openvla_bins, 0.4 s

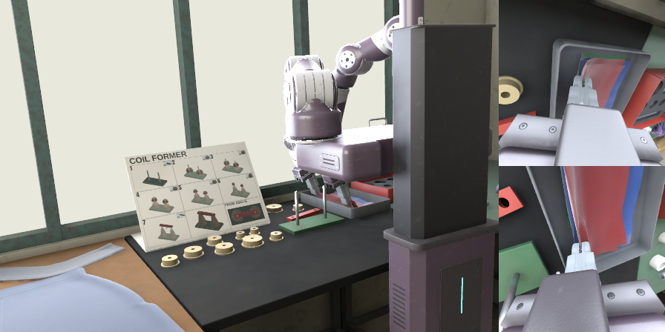R 332 116 1504, 35 88 32, 81 -45 38, 2. L 248 92 1661, 39 83 40, 77 -53 35, 2. Base. Camera 460, -7 -98 -18

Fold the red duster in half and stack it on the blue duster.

128 130 128 128 128 128 66 128 130 128 128 128 128 62 128 128 128
